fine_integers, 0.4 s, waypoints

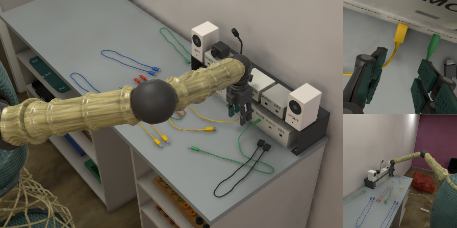R 807 -513 931, 10 0 -99, -4 -100 0, 46. Base. Camera -213 -1402 2202, 45 57 -68, 76 -65 -4
80664,-51348,93123,-31345,654,-1575,4640,0,0,0

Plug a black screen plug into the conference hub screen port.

78236,-63391,93286,-31160,-3107,-971,4640,16,0,10
